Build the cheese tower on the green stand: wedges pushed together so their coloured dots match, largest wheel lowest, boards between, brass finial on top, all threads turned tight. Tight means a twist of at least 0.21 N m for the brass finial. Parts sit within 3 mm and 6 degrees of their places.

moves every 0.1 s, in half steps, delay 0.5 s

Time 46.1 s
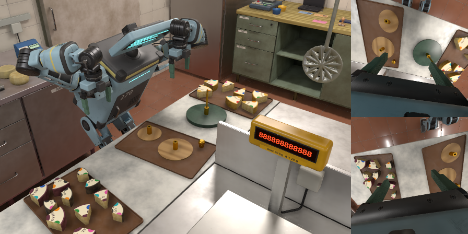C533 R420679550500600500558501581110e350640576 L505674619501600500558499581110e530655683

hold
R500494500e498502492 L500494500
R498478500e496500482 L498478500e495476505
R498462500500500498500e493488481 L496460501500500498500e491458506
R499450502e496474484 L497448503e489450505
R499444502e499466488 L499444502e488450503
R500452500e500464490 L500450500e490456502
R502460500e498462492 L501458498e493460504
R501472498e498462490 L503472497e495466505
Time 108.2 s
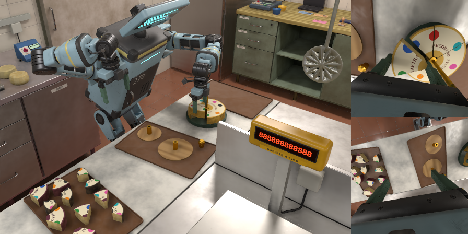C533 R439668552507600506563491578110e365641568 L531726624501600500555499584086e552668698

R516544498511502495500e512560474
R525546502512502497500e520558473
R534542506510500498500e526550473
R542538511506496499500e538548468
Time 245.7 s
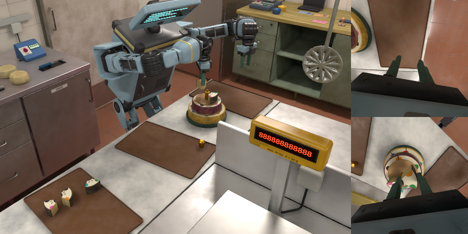C533 R536702650500600500485500599040e477654602 L599700694501600500575499566044e590668767

hold
hold
hold
hold
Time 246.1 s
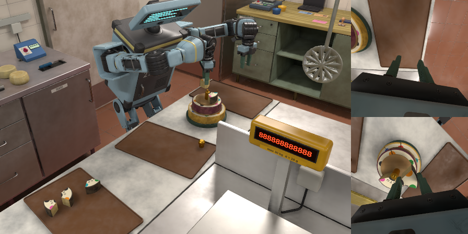C533 R539703652500600500485500599040e480655604 L599700694501600500575499566044e590668767

R502510501500502500500
R502524501500504500500
R500538502e501512498
R500542500
R500538500
R500530500
R500518500
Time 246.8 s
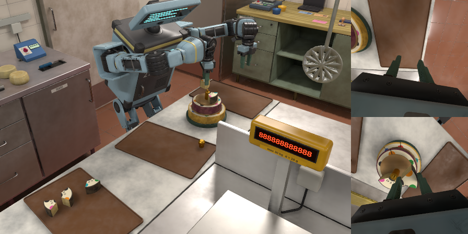C533 R539706652500600500486500599040e480656604 L599700694501600500575499566044e590668767

R500508500500502500510
R500502500
hold
hold
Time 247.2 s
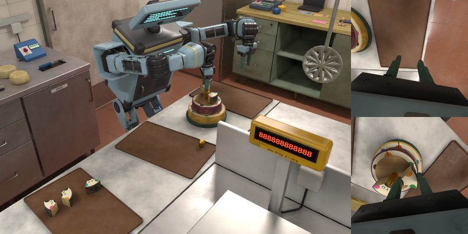C533 R539714652500600500486500599040e480659603 L599700694501600500575499566044e590668767

R500498500498498499500
R500492498483498496500
R500484498466498496500
R500482500460500495500
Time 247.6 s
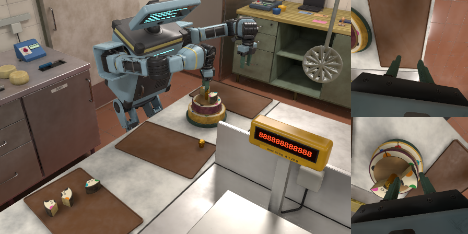C533 R539715652500600500487500599050e480660603 L599700694501600500575499566044e590668767

R501484498462500495500
R502490491474500496500
R501498487491500498489
R501502487
R502504491
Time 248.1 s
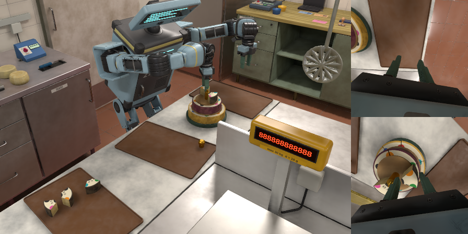C533 R539713652502599484486516598050e483653609 L599699693501600500575499566044e590668767

R501502496
R501500496
R500498500
R499498504
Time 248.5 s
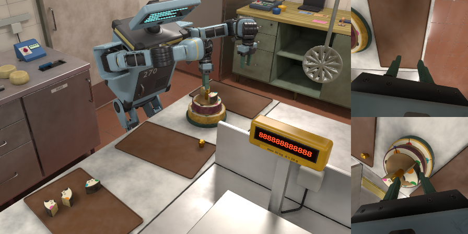C533 R539711650505595469487531594044e484651612 L599700694501600500575499566044e590668767

R499498506
hold
hold
hold
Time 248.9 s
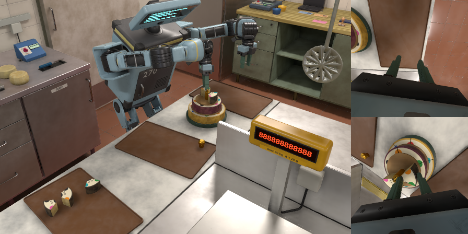C533 R539711649504595470487531594040e484651611 L599700694501600500575499566044e590668767

R494490491e493488496
R487476480500502500517e482482484
R468464454502508501500e465478463
R448462430504514501500e442478440
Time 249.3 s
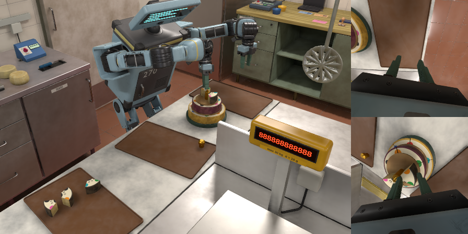C533 R539711650504595470487531594039e484651612 L599700694501600500575499566044e590668767

R434472413508518500500e424490422
R429488410515518501500e410504415
R427498410521518501500e400518415
R425498411523518501500e391520423
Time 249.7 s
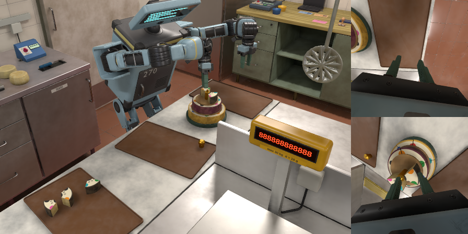C533 R536707645503595470489530595057e480648608 L599700694501600500575499566044e590668767

R423502411523520501500
R423502411520520499500
R424502413518518498500
R422500414514518499500
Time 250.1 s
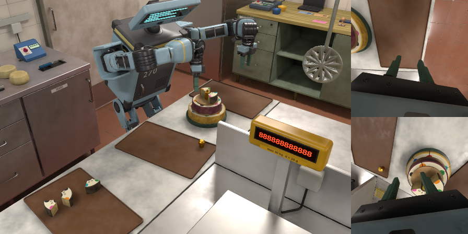C533 R521703626500598480502520598056e461648590 L599700694501600500575499566044e590668767

R420500414508518500500e391518481
R419500412504520501500e395514490
R420498414502520500500e403514498
R418500417500518500500e406516504
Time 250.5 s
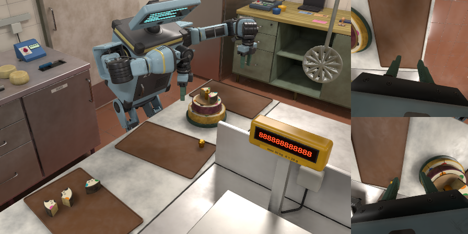C533 R504703607500600496516504599056e435654577 L599700694501600500575499566044e590668767

R416498415498518500500
R414502416499518502500
R415498418500520500500
R413500420500520500500
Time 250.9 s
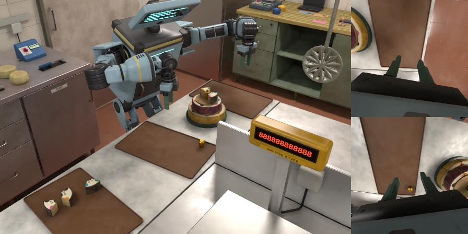C533 R487703589500600501530499595056e412658575 L599700694501600500575499566044e590668767

R413500420498518500500
R412500422499518502500e443510522
R410500425500518502500e448508523
R410500425500518500500e454510523
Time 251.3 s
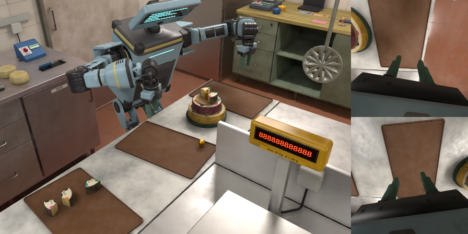C533 R468703571501600501543499590056e393663578 L599699694501600500575499566044e590668767

R408502425498520500500
R407506428498520500500
R405522428500518500500
R405536428500518500500
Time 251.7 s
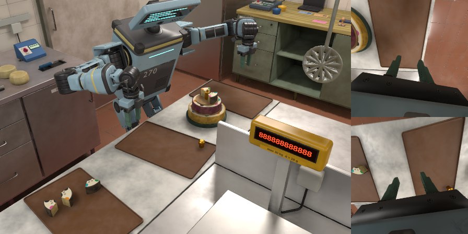C533 R449703554501600501555499583056e380666583 L599700694501600500575499566044e590668767

R403552429498518500500
R403564431499518502500
R402570433499520502500
R402570435498518500500
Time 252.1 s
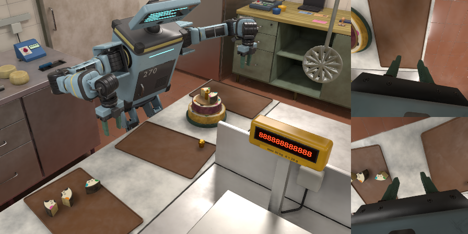C533 R428705538501600501567499575056e372669587 L599700694501600500575499566044e590668767

R400568435500516500500
R405566438500516500500e523504484
R417558446498512500500
R436542458496506501500
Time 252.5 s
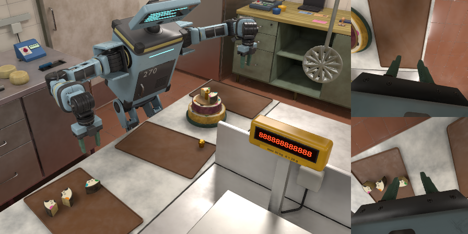C533 R407718523501600501577499564056e369672589 L599700694501600500575499566044e590668767

R461528474
R482514486
R496506493
hold
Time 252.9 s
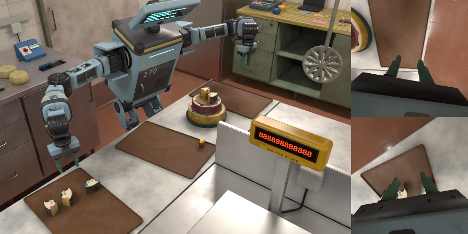C533 R386732511501600501583498555056e373673586 L599700694501600500575499566044e590668767

hold
R500500500
hold
B500497502
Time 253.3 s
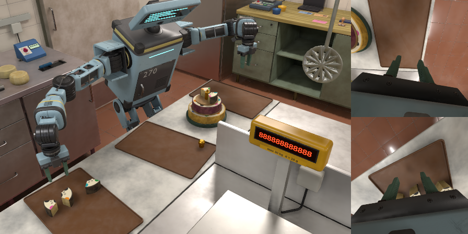C533 R380736507501600500584499554056e377675584 L599699694501600500575499566044e590668767

B499491505
B498484509
B498477513
B497472516
B497469518
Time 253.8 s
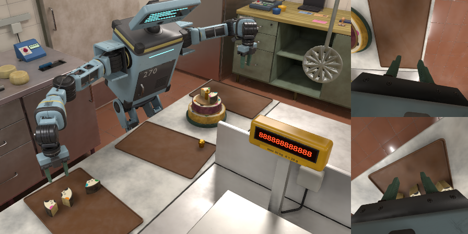C533 R381736507501600500584500555056e377675583 L599700694501600500575499566044e590668767

B497467519
B497466520
B497466519
B497469518
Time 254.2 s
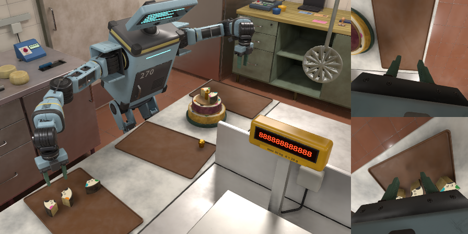C533 R381736499501600500582499558056e374675575 L592700693501600500572499569044e580668767

B497472516
B497476514
B498482511
B499489507
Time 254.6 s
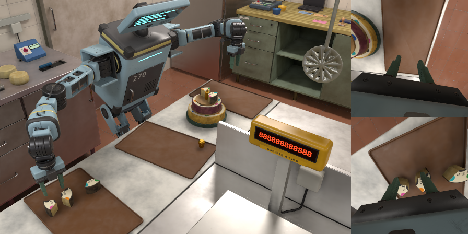C533 R381736485501600500578499562056e370675561 L580699692501600500568499573044e565668765

B500495503
hold
hold
hold
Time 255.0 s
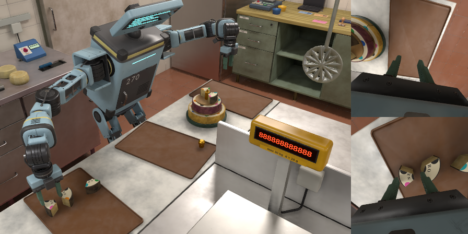C533 R382736476501600500575499566056e368675552 L572699691501600500565499576044e554668763

hold
R494504499
R490504502500502500500
R490504502
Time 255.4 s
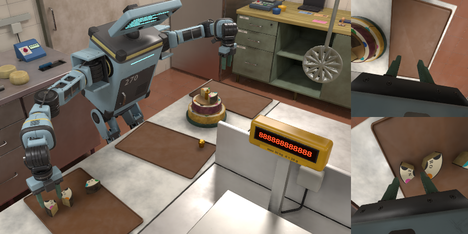C533 R383736475501600500575499566056e368675550 L572700691501600500565499576044e553668763

R492506502502502500500
R496518501
R500528500
R500524500
